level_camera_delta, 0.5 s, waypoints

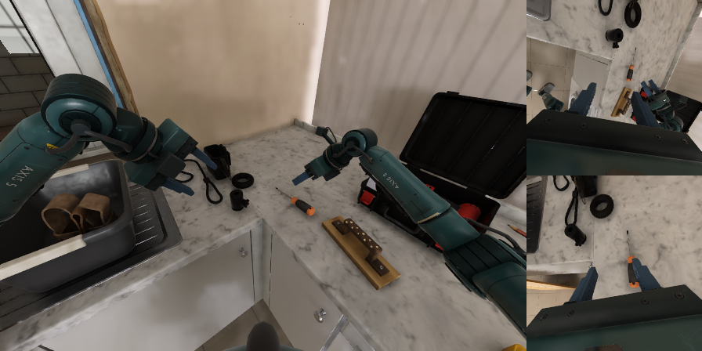R 130 360 496, -46 79 41, 72 7 69, 62. L -135 236 325, 39 81 45, 65 -58 49, 62. Base. Head 0 35. Camera 527, 0 58 81, 100 0 0

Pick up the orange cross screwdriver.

R504571535492507483500 L619527512482445445500 B500500500 E501500
